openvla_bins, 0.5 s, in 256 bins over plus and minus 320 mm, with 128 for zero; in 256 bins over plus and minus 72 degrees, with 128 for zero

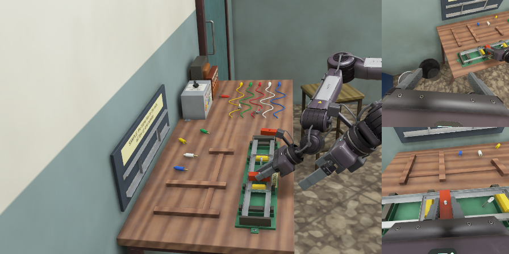R 234 161 1457, -74 52 43, 20 -45 87, 26. L 285 106 994, -54 57 62, 53 -34 77, 110. Base. Camera 854, -9 -90 -44

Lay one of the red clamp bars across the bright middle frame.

128 131 130 128 128 128 83 128 128 128 128 128 128 255 128 128 128
